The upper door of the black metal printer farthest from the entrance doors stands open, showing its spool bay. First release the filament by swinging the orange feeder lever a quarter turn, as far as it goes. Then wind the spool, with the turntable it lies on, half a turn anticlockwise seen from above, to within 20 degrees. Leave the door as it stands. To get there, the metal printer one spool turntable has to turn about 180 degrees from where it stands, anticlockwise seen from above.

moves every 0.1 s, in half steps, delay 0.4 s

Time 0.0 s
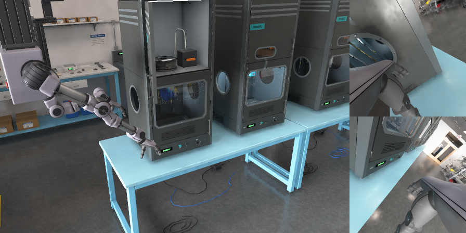C523 R451742659500600500588500547096t515488623i526605624m505606625r484606622l460602603e395634602 L386704739500600500412500453096t515512623i526395624m505394625r484394622l460398603e301664679

hold
L495508498499498502500
L484520493499496502500
L474532486498494504500
L468540483498492505500
L470540484498492505500
L479530488498494504500
L487516494
L495506498
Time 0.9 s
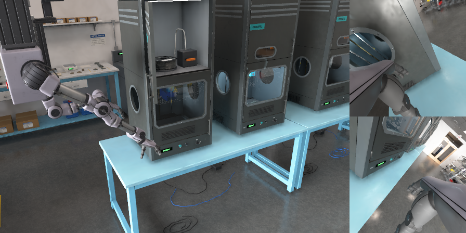C523 R451742659500600500588500547096t515488623i526605624m505606625r484606622l460602603e395634602 L381710736497600499414497449096t515512623i526395624m505394625r484394622l460398603e298665676

hold
hold
hold
B500498500
B502493502
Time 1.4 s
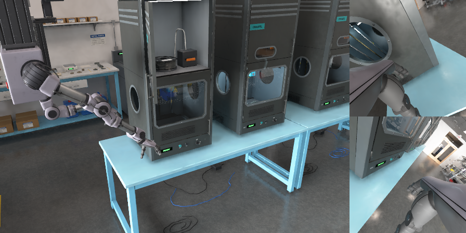C523 R451742659500600500588500547096t515488623i526605624m505606625r484606622l460602603e395634602 L378714735496600498416495447096t515512623i526395624m505394625r484394622l460398603e295666674

B504487503
B506480505
B507473506
B509466508
B511460509
B513454511
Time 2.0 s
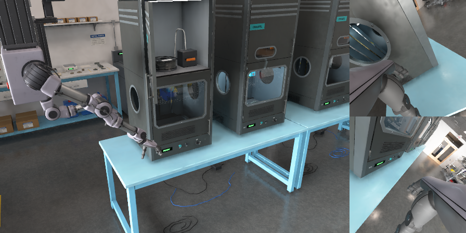C523 R454742657500600500588500548096t515488623i526605624m505606625r484606622l460602603e399634599 L380714732496600498416495446096t515512623i526395624m505394625r484394622l460398603e298666670

B514450512
B516446513
B517440514
B518437515
B518434515
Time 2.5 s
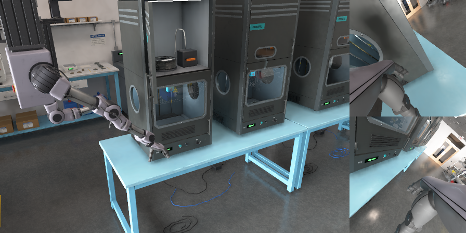C523 R468742646500600500586500551096t515488623i526605624m505606625r484606622l460602603e415634587 L392714718496600498418495443096t515512623i526395624m505394625r484394622l460398603e312666654

B520432516
B521429517
B521427517
B521426517
B520429517
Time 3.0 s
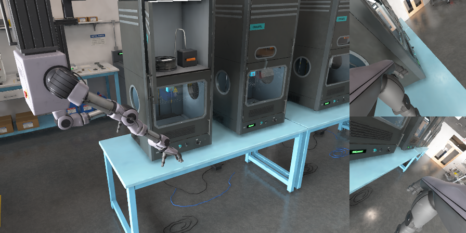C523 R490742630500600500583500556096t515488623i526605624m505606625r484606622l460602603e441634568 L410714698496600497421495439096t515512623i526395624m505394625r484394622l460398603e334666630

B520429517
B520431516
B520432516
B518436515
B517438515
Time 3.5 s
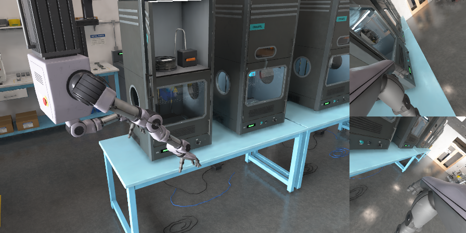C523 R517741614500600500579500561096t515488623i526605624m505606625r484606622l460602603e471634549 L433714677496600497425495434096t515512623i526395624m505394625r484394622l460398603e361666604

B516442514
B515447513
B514452511
B512457510
B511462509
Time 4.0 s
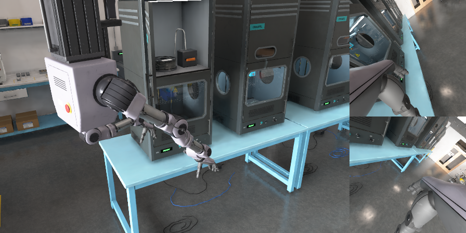C523 R541742601500600500576500565096t515488623i526605624m505606625r484606622l460602603e499634534 L454714659496600497429495430096t515512623i526395624m505394625r484394622l460398603e386666582

B509469507
B506476505
B504483504
B503489503
hold
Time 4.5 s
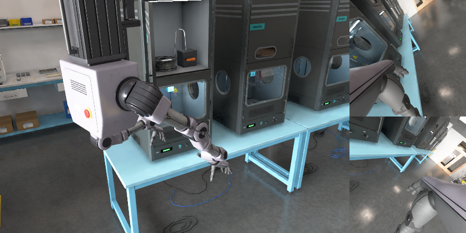C523 R557741593500600500573500568096t515488623i526605624m505606625r484606622l460602603e517634525 L468714649496600497432495427096t515512623i526395624m505394625r484394622l460398603e403666569

hold
hold
hold
hold
hold
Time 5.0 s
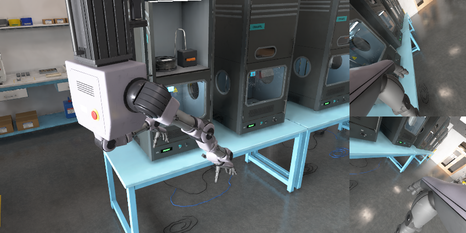C523 R561742592500600500573500569096t515488623i526605624m505606625r484606622l460602603e522634523 L471714646496600497432495427096t515512623i526395624m505394625r484394622l460398603e407666566

R504502498501500498500
R511502496504502495500
R518504494508504491500
R525502495512506489500
R530504491514506486500
R534504487516504484500
R536502485520502482500
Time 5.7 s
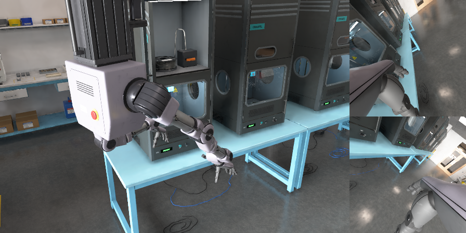C523 R562742591502600502573497568096t515488623i526605624m505606625r484606622l460602603e521635522 L471714646496600497432495427096t515512623i526395624m505394625r484394622l460398603e407666567

R537498484525502482500
R532496480528500482500e476544457
R527492473527496483500e474540456
R520486472528490484500e471542447
R512488463526486488500e467546439
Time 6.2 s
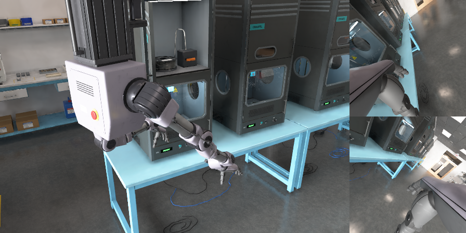C523 R571742589516597517574477563096t515488623i526605624m505606625r484606622l460602603e518644513 L471714646496600497432495427096t515512623i526395624m505394625r484394622l460398603e407666567

R500486459523482491500e463546435
R489482454521478497500
R477486442516474500500
R470488436509472505500
R462488427500472510500
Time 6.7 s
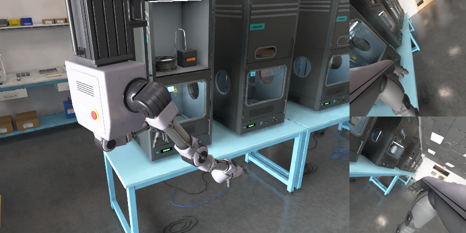C523 R577739583525588541565453560096t515488623i526605624m505606625r484606622l460602603e511655500 L471714646496600497432495427096t515512623i526395624m505394625r484394622l460398603e407666567

R458490419491476514500
R456492412484480516500
R460490404478486518500
R462486401472492518500
R467480395469500516500
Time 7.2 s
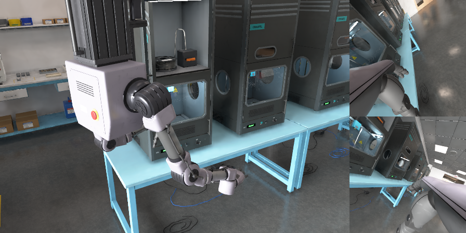C523 R569736567510585552551450570096t515488623i526605624m505606625r484606622l460602603e499664480 L471714646496600497432495427096t515512623i526395624m505394625r484394622l460398603e407666567

R473474395466506513500
R479466400464514509500
R485458402465520508500
R488452407469526503500
R492446416473528498500
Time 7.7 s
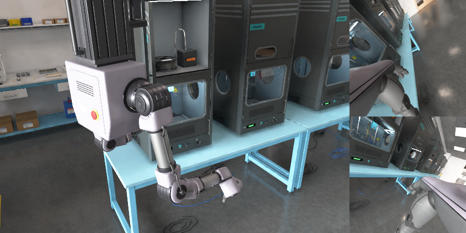C523 R559733542494594534550473582096t515488623i526605624m505606625r484606622l460602603e489665463 L471714646496600497432495427096t515512623i526395624m505394625r484394622l460398603e406666567

R494442425477528494500
R495442434481528492500
R496444442484528492500
R497446451488526493500
R499452460491524492500
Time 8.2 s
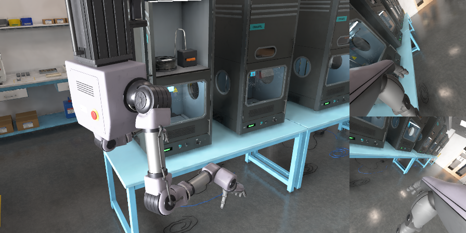C523 R555720514494600505568500574096t515488623i526605624m505606625r484606622l460602603e477662443 L471714646496600497432495427096t515512623i526395624m505394625r484394622l460398603e407666567

R500460469494520492500
R499470479496514492500
R499482486498508496500
R501492493498504499500
hold
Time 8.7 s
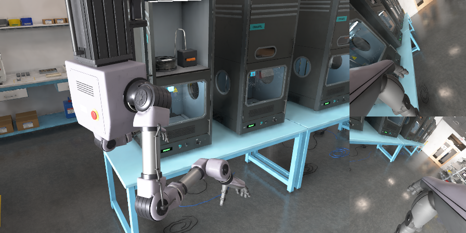C523 R554705500502600494584502555096t515488623i526605624m505606625r484606622l460602603e472658435 L471714646496600497432495427096t515512623i526395624m505394625r484394622l460398603e407666567

R500500500
hold
hold
B502499502
B506494510
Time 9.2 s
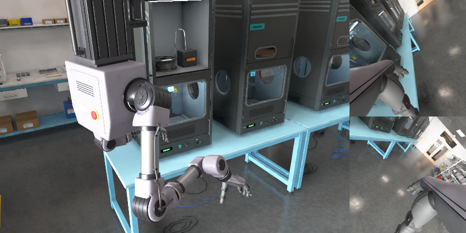C523 R554702497504600493586500550096t515488623i526605624m505606625r484606622l460602603e471657434 L471714646496600497432495427096t515512623i526395624m505394625r484394622l460398603e407666567

B514488521
B522481533
B530475543
B537469552
B542465560
B547461567
B551459573
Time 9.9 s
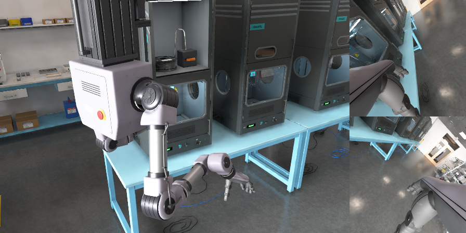C523 R561702504504600493584500555096t515488623i526605624m505606625r484606622l460602603e482657436 L470714649496600497436495423096t515512623i526395624m505394625r484394622l460398603e410666565

B554458575
B555457577
B556456579
B555457577
B553458575
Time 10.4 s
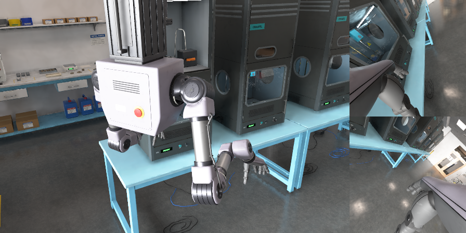C523 R590702542506600494567500574096t515488623i526605624m505606625r484606622l460602603e535658459 L466714658498600496457495410096t515512623i526395624m505394625r484394622l460398603e430666563

B550460571
B545464564
B538469555
B532473547
B526478538
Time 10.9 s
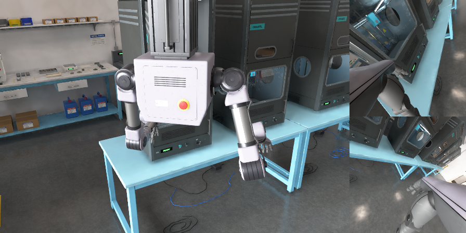C523 R610702591508600496544500590096t515488623i526605624m505606625r484606622l460602603e580658496 L458714668499600495484495401096t515512623i526395624m505394625r484394622l460398603e450666567

B519483528
B511490516
B505496508
B503496508
B507492518
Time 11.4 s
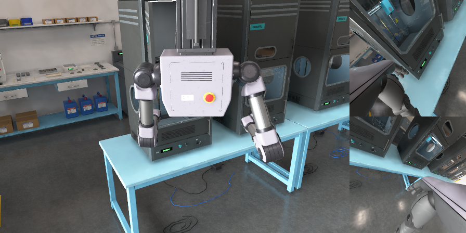C523 R615702624508600497527500596096t515488623i526605624m505606625r484606622l460602603e601658522 L452714673500600495502495400096t515512623i526395624m505394625r484394622l460398603e461666571

B512485531
B518480543
B522475553
B527471562
B530468570
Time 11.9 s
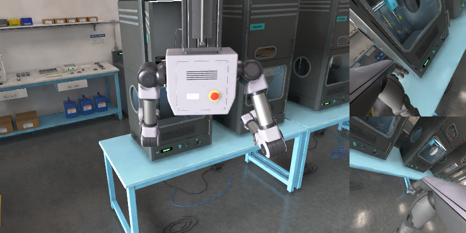C523 R615702632508600498522500598096t515488623i526605624m505606625r484606622l460602603e606657530 L449714672500600495508495400096t515512623i526395624m505394625r484394622l460398603e464666571

B532466575
B533465578
B535464580
B535465580
B533466578
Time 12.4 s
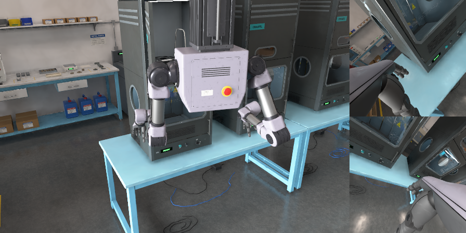C523 R608702664509600500500500600096t515488623i526605624m505606625r484606622l460602603e622658565 L437714667501600495529495404096t515512623i526395624m505394625r484394622l460398603e475666572

B531467574
B528469567
B525473560
B522476553
B518481543
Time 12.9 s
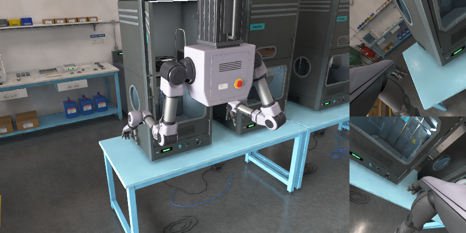C523 R588702703508600502471500596096t515488623i526605624m505606625r484606622l460602603e630658611 L423714656502600496555495417096t515512623i526395624m505394625r484394622l460398603e487666576

B513485532
B508491520
hold
hold
hold
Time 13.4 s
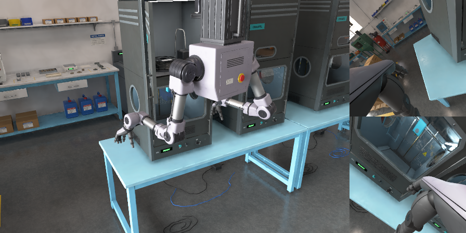C523 R569702725508600504453500588096t515488623i526605624m505606625r484606622l460602603e629658640 L416714647503600496570495429096t515512623i526395624m505394625r484394622l460398603e494666580

hold
hold
hold
E492510
E472535
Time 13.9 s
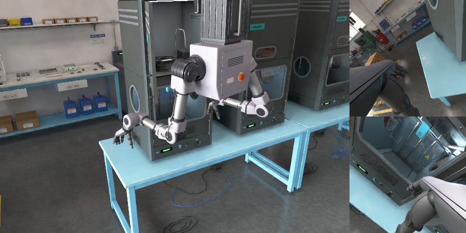C523 R566702727507600504451500587096t515488623i526605624m505606625r484606622l460602603e628657642 L416714646503600496572495431096t515512623i526395624m505394625r484394622l460398603e494666580

E446568
E423597
E413611
E417606
E436581
hold
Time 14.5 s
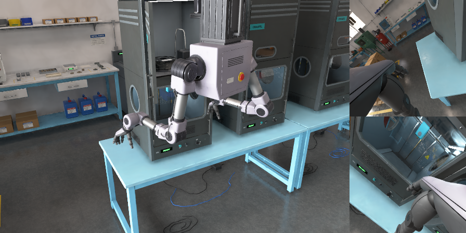C523 R566702727507600504451500587096t515488623i526605624m505606625r484606622l460602603e628657642 L416714646503600496572495431096t515512623i526395624m505394625r484394622l460398603e494666580

hold
hold
hold
hold
hold
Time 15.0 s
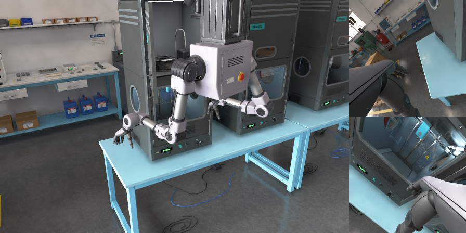C523 R566702727507600504451500587096t515488623i526605624m505606625r484606622l460602603e628657643 L416714646503600496572495431096t515512623i526395624m505394625r484394622l460398603e494666580

hold
R503488505506500503500
R506476511511502506500
R509458518517504509500
R508442524524504512500
R506422525530502513500
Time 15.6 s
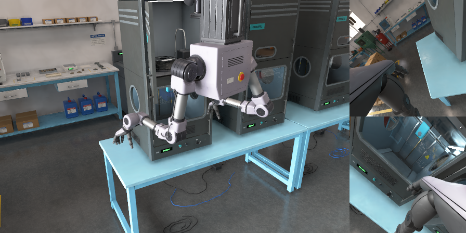C523 R566701727507600505451499587096t515488623i526605624m505606625r484606622l460602603e629657643 L415714646503600496572495431096t515512623i526395624m505394625r484394622l460398603e494666580

R501408527532502516500
R492400525533500518500
R484398522533498518500
R476396518533498520500
R472398519531496520500
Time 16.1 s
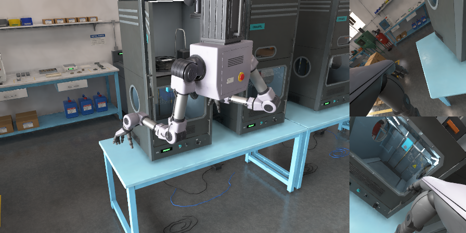C523 R567684734496596527455474586096t515488623i526605624m505606625r484606622l460602603e642649647 L416714646503600496572495431096t515512623i526395624m505394625r484394622l460398603e494666580

R468398519531496520500
R468400519531496520500
R466400520533496520500
R467402525533498518500
R466404531533498518500
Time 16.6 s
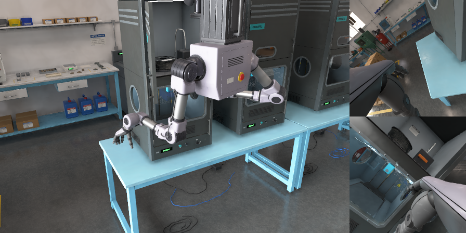C523 R561656740479583553460444573096t515488623i526605624m505606625r484606622l460602603e651640657 L416714646503600496572495431096t515512623i526395624m505394625r484394622l460398603e494666580

R467404539533498518500
R471410552530500515500
R471414560528502515500
R470422568524504512500
R473430574519504509500
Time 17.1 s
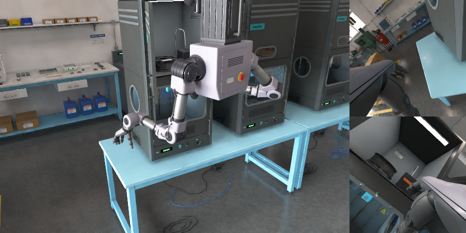C523 R552630748466560573470420552096t515488623i526605624m505606625r484606622l460602603e650638671 L416714646503600496572495431096t515512623i526395624m505394625r484394622l460398603e494666580

R470436580514502511500
R470444578511500508500
R470456564507498507500
R473464550505496507500
R480474535503496505500
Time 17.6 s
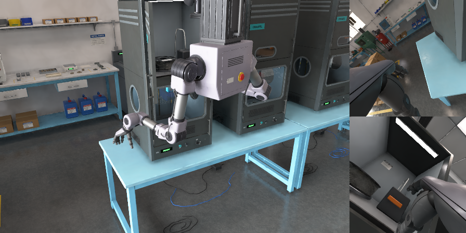C523 R544609766462541583480409536096t515488623i526605624m505606625r484606622l460602603e633646684 L416714646503600496572495431096t515512623i526395624m505394625r484394622l460398603e494666580

R486482524
R492492511502498502500
hold
R500500500500500500500
hold
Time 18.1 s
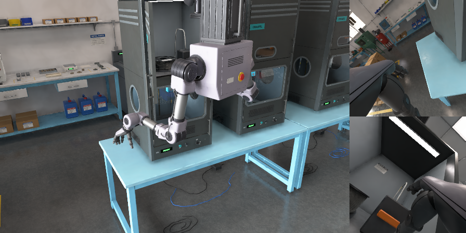C523 R537600779458536583483407532096t515488623i526605624m505606625r484606622l460602603e617650691 L416714646503600496572495431096t515512623i526395624m505394625r484394622l460398603e494666580

hold
R498506514
R494514532
R489522549
R488524559
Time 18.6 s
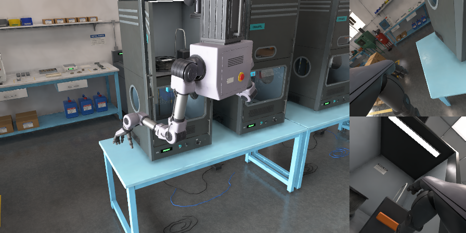C523 R537600779457535583484406531096t515488623i526605624m505606625r484606622l460602603e616650692 L416714646503600496572495431096t515512623i526395624m505394625r484394622l460398603e494666580

R485524564
R483518562
R482512556
R481502547
R488482532
